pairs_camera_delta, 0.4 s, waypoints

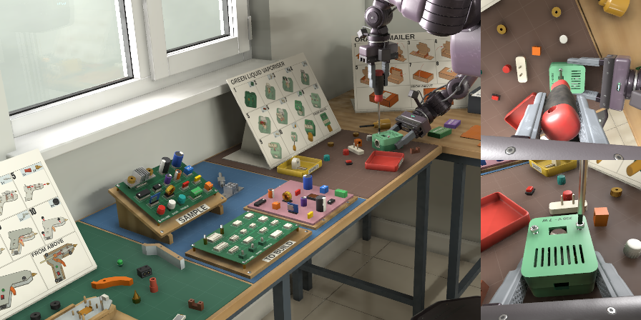R 485 -59 2099, -78 60 -18, -42 -29 86, 66. L 432 -242 2044, 7 93 35, 94 -18 29, 33. Base. Camera 1478, -6 -93 -36

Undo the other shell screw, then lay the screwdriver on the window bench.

R: position x=+0 y=+0 z=+0 rotation rx=+0.6 ry=-0.4 rz=+0.0 grip=-10 | L: position x=-2 y=+3 z=-3 rotation rx=-3.8 ry=-45.6 rz=-17.0 grip=-10 | base forward=+0 left=+0 turn_left=+0.0
